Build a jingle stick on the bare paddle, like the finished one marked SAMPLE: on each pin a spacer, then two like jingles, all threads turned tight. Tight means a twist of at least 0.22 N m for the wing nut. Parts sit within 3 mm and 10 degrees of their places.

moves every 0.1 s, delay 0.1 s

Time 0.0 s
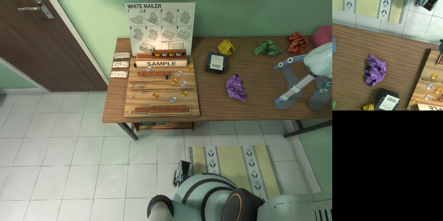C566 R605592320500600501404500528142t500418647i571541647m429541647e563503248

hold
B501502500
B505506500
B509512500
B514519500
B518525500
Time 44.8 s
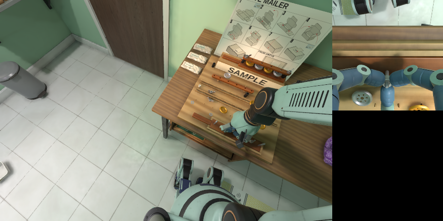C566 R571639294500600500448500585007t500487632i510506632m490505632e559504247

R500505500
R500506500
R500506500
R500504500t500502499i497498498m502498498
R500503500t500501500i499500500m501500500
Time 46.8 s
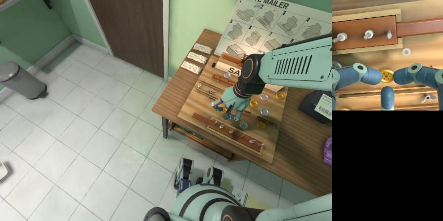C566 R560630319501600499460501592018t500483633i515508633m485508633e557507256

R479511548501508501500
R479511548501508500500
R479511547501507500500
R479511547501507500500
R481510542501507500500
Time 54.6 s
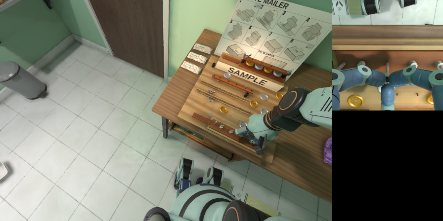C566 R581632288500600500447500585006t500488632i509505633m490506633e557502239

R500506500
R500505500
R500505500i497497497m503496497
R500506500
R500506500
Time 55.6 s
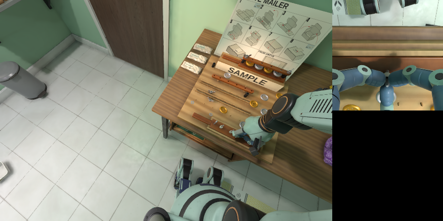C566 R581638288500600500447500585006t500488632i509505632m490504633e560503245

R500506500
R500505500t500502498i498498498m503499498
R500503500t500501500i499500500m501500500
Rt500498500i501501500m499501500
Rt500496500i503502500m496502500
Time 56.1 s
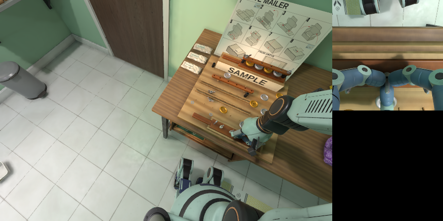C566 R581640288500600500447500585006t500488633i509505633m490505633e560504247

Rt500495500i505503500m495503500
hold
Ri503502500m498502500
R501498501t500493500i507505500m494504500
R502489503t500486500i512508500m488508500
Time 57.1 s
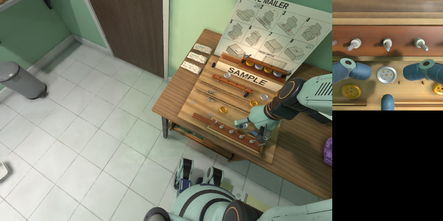C566 R588636300500600500447500585045t500469633i526515633m473515633e563506251

R504508507
hold
hold
R500504499
R500509500
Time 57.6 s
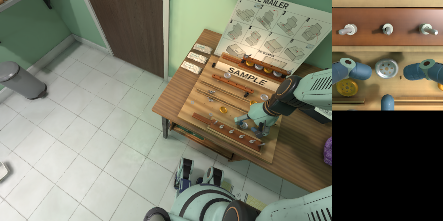C566 R589638302500600500447500585045t500469633i526515633m473515633e564507254

R501511500
R501510500
R500510499
R500509500t500503500i496497500m505497500
R500507500
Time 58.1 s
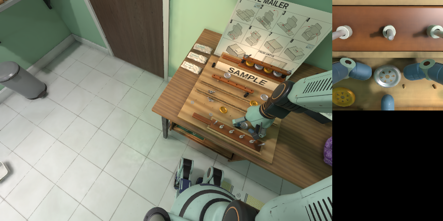C566 R589644302500600500447500585045t500469633i526515633m473515633e566509258

R500504500t500504500i496498500
R500502500t500505500i496498500m505497500
Rt500505500i496498500m501500500
Ri496498500m499500500
Rt500500499i498499499m502498499
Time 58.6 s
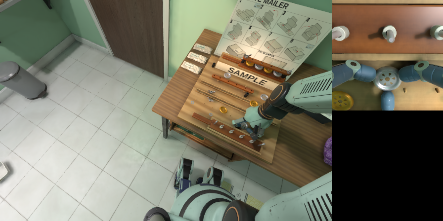C566 R589645302500600500447500585033t500475633i521512633m478513633e567510259

R500500500t500501498i496497497m506496497
R499494500
R496487498t500501499i498499498m504498498
R487482495i498500499
R479480493
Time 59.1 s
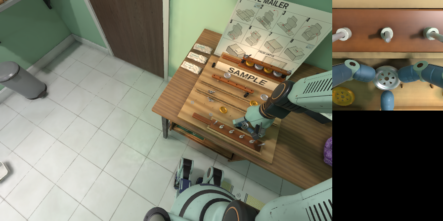C566 R586640301500600500448500585032t500474632i520511632m479512632e564507254

R474479491
R472480490i497499499
R476484492t500503499
R483489494i497498498m504497498
R491494497
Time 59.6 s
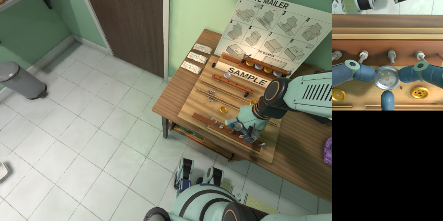C566 R574631296500600500448500585032t500474632i520512632m480512632e557502242

hold
R500500500500500500500
hold
hold
hold
R499502499
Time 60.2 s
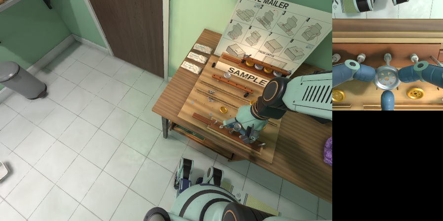C566 R573630296500600500447500585032t500474632i520512632m480512632e557502241

R498503497
R497502496
R497502496
R498504497
R499505498
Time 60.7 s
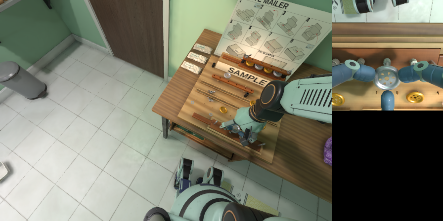C566 R572631294500600500448500585032t500474632i520512632m480512632e557502240

R499506499
R499506500
R500506500
R500505500
R500505500
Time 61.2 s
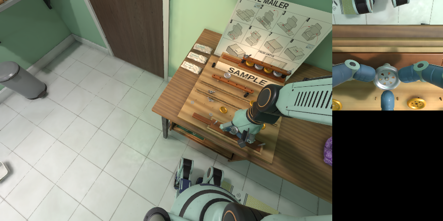C566 R571635294500600500447500585032t500474632i520512632m480512632e558503243

R500506500
R500506500
R500505500
R500505500
R500506500m503497498
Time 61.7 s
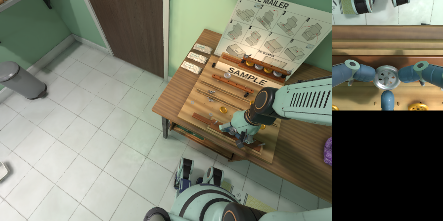C566 R571638294500600500447500585032t500474632i520511632m480512632e558503246

R500505500t500501499i499499499m501499499
Rt500499500i501500500m500501500
Rt500497500i502501500m498502500
Rt500496500i503502500m497502500
Rt500498500i503502500m496502500
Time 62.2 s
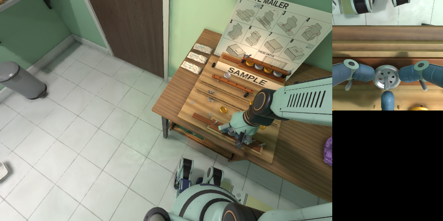C566 R571639294500600500447500585037t500471632i522512632m478513632e559504248

hold
hold
R501494500
R502485502t500499500i502502500m498501500
R511482511
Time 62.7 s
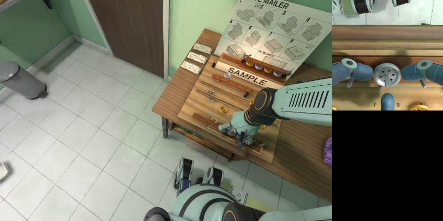C566 R572636294500600500447500585041t500471632i524514632m475514632e558503245

R523486523
R532495531
R536502535
R537506536
R537507536
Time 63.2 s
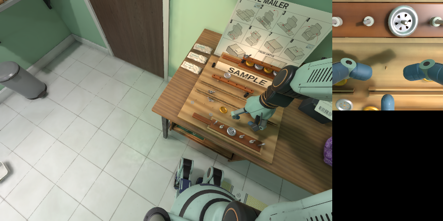C566 R588634311500600500447500585044t500470632i526515632m474515632e564508256

R536507535
R535506534
R531506529
R522505521
R512502512
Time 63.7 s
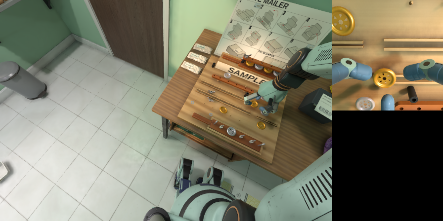C566 R605637327500600500447500585044t500470632i526515632m474515632e574517270

R504500505
R501500501
hold
hold
R500505500
R500513500
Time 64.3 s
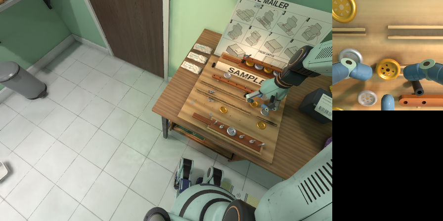C566 R607637329500600500447500585044t500470632i526515632m474515632e574518270

R500515500
R500512500t500504500i499499500m502499500
R499508500t500506500i496498500m504498500
R499505500m504498500
Rt500504500i496498500m504498500
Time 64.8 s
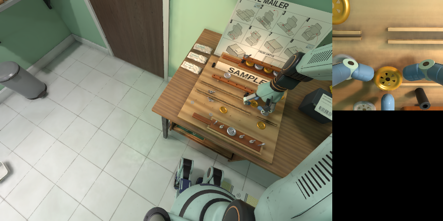C566 R606644329500600500447500585038t500475632i524514632m476514632e576521274

Ri496498500m504497500
Rt500498500i499499500m499500500
Rt500500499i498499499m502499499
Rt500502498i496498498m505498497
R499495498t500501499i498499498m504498498
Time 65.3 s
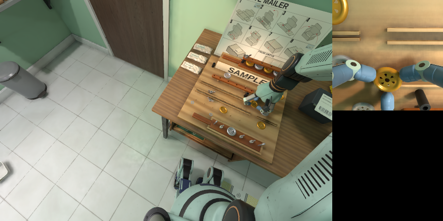C566 R606644329500600500447500585034t500475632i522513632m477513633e576521274

R497488495i498499499m503498499
R491486486t500502499
R484487475
R479488467
R476489463i498498500
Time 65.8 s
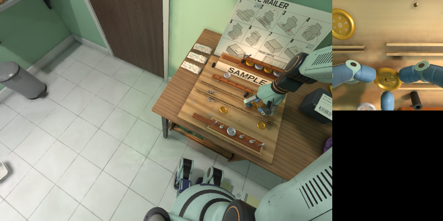C566 R601638320501600501447500585033t500475632i521512632m479512632e570513264

R475490462i497498499m503498498
R475490461t500503499m504498498
R476491462
R477491464m504497498
R481492471
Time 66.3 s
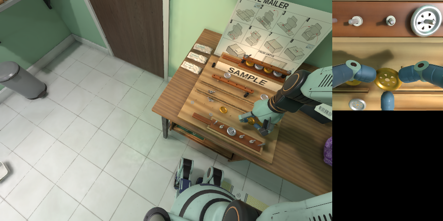C566 R588632299501600501447499585033t500475632i521512632m479512632e560504246

R486494478
R492497487
R497499495m503498498
hold
hold
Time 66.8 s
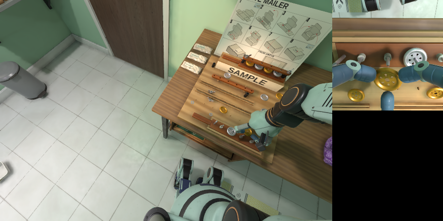C566 R583630291500600501447500585033t500475632i521512632m479512632e557502240

R500500500t500502499i499499500
R499501498
R498502496
R498502495i498499499m502498499
R498502495
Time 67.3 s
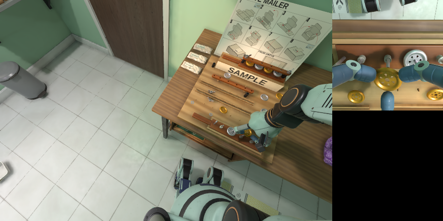C566 R582631290500600500447500585033t500475632i521512632m479512632e557502239

R498504497
R498505498
R499505498
R500505498
R500506499
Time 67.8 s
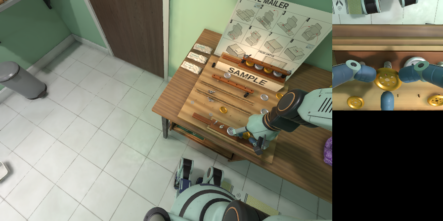C566 R581633288500600500447500585033t500475632i521512632m478512632e557502240

R500506500
R500506501
R500506500
R500506500
R500505500
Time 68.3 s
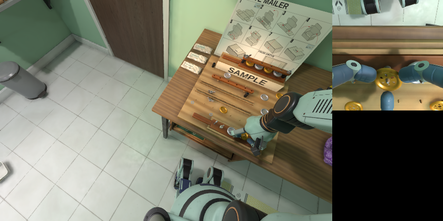C566 R581636288500600500447500585033t500476632i521512632m478512632e559503243

R500505500
R500506500
R500505500t500501499i499499500m502499499
R500503500t500501500i499500500m501500500
Rt500498500i501501500m498501500
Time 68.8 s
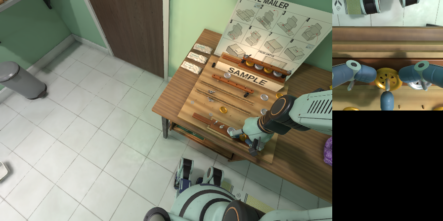C566 R581639288500600500447500585033t500476632i521512632m478512632e560503245

Rt500496500i503502500m497502500
hold
hold
hold
R501490500
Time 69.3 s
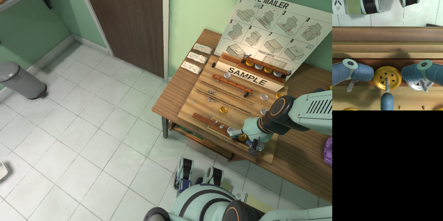C566 R581639288500600500447500585040t500472632i524514632m476514633e560504246

R503480501500499500500t500498500i502501500m498502500
R512481506500491500500
R521488511500481500500
R526497514499475500500
R527504513500472500500
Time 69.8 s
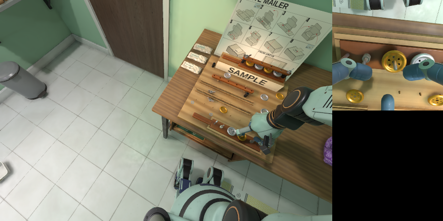C566 R588632291500600500432500573044t500470632i526515632m474515633e560503244

R526508513500470500500
R525509513500470500500
R526510513500470500500
R526510512500471499500
R524510511501472499500
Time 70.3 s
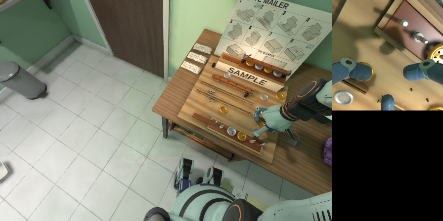C566 R601636298499600500405499531044t500470632i526515632m474516633e567507253

R520508510501476500500
R512505506500486500500
hold
hold
hold
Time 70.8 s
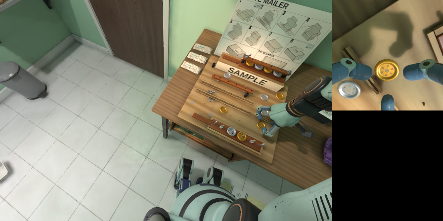C566 R609639302499600500400499497044t500470632i526515632m474516633e573511259

R501506500
R501511500
R500512500
R500510500t500503500i496498500m504497500
R500506500
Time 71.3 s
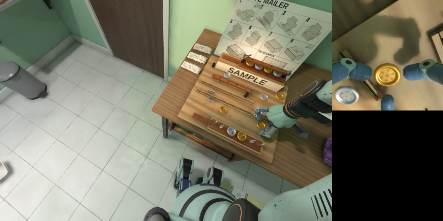C566 R609644302500600500400500497044t500470632i526515632m474515633e575513261

R500503500t500506500i496498500m504497500
R500502500i496497500m504498500
Ri496497500m504498500
Rt500498500i496497500m501500500
Rt500499500i498499499m502499499
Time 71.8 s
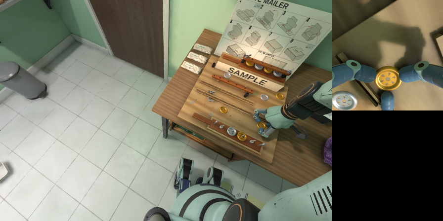C566 R609645302500600500400500497032t500476632i521512633m479512633e575513262

R499499500t500502499i496498497m505498497
R496493500500502500500i496498497m505497497
R490486500500507500500i497499498m504498498
R476484500500516499500t500502499m503498499
R463486500500524499500i498499499
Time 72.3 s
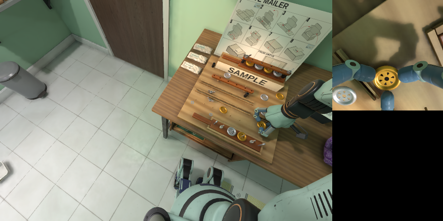C566 R607642302500600500400500502032t500474633i520511632m479512632e573511260

R458489500500527500500i497499499m504498498
R456490499500529501500
R456490499500529501500t500503498i496498498m505498497
R457490500500528501500
R457490500500528501500
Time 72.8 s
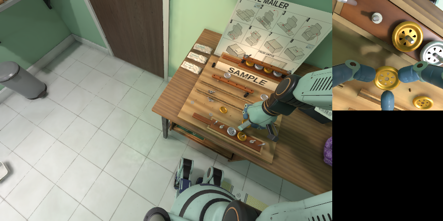C566 R582635301501600500417501555032t500475632i520511632m479512633e560505249

R458490500500527501500
R464492499500524501500
R473494500500518501500
R485497500500509501500
R496499500
